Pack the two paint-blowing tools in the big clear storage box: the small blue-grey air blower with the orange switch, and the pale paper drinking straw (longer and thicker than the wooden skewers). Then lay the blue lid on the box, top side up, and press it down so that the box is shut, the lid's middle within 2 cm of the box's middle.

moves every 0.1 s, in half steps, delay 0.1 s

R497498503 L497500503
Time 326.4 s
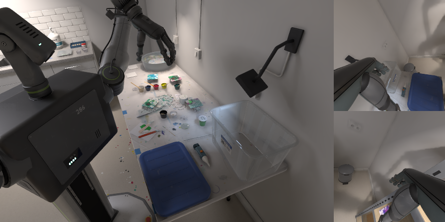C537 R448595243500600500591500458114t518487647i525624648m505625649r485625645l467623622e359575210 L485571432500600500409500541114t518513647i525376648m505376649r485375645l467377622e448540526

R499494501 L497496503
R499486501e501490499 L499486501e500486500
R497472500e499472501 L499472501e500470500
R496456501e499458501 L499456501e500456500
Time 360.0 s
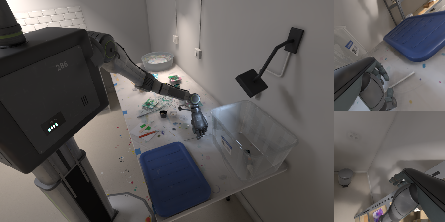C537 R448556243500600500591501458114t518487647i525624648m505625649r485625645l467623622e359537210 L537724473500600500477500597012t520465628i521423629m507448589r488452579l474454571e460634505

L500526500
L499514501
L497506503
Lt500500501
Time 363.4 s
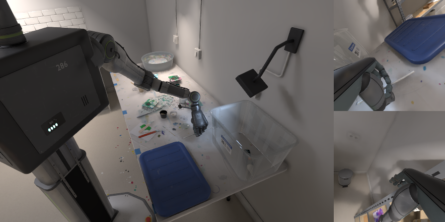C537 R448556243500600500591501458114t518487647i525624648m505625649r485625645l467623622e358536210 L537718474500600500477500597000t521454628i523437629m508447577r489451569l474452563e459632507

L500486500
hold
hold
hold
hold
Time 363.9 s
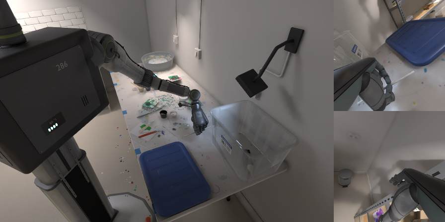C537 R448556243500600500591501458114t518487647i525624648m505625649r485625645l467623622e359537210 L537716473500600500477500597000t521454628i523437629m508447577r488449568l474451562e459630509

hold
L497498500
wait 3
L489478500499494496500
L479454499496486493500
L467422496493476487500
L463400492489470486500
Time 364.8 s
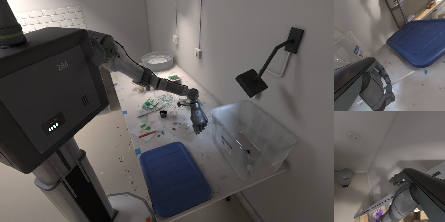C537 R449556243499600500591501458114t518487647i525624648m505625649r485625645l467623622e359537210 L536712473501600499473501596000t521454628i523437629m508447577r488449568l474451562e456628512

L467386485487468484500
L477380480489466486500
L493378476487466487500
L507378473486468486500
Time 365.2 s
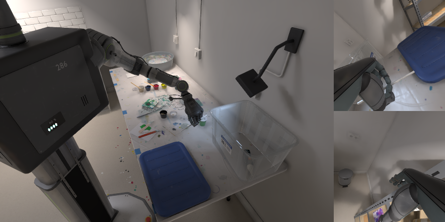C537 R448556244500600500591501458114t518487647i525624648m505625649r485625645l467623622e358537210 L531693471511599495456509589000t521454628i523437629m508447577r488449568l474451562e444613527

L521388470484470487500
L534398469483472489500
L548410463479472490500
L563418456475470489500
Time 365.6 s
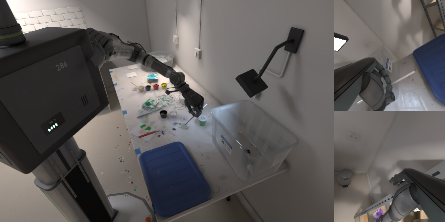C537 R448556243500600501591501458114t518487647i525624648m505625649r485625645l467623622e359537210 L534673466519598489440520578000t521454628i523437629m508447577r488449568l474451562e444596535

L580436450470470490500
L593454449469470492500
L604474452470472496500
L610490457472474500500
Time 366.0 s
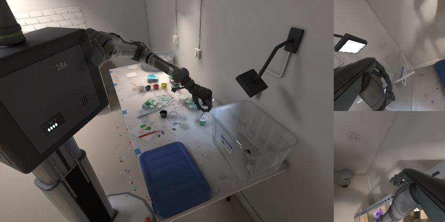C537 R448556244500600500591501458114t518487647i525624648m505625649r485625645l467623622e359537210 L548661457527593477429536561000t521454628i523437629m508447577r488449568l474451562e450598533

L616506466475476509500
L619518474479476516500
L616534483487476524500
L606550490494478531500
